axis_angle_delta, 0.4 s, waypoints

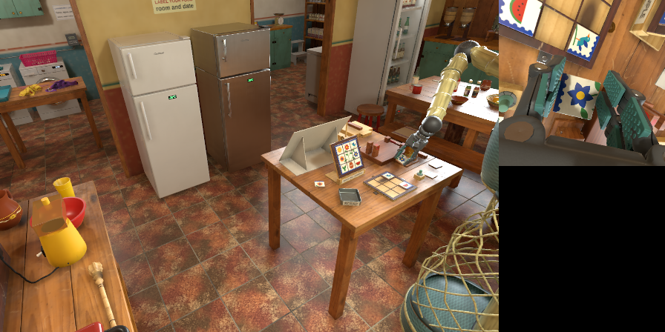R 536 -23 125, 33 17 -93, 94 -1 34, 51. Base. Camera -76 1477 1001, 68 -51 -53, -62 -78 -5

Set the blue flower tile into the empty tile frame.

position: -1.8 3.3 0.0; rotation: -0.17 0.05 0.98 29.9; gripper: 4.1
base: 0.0 0.0 0.0
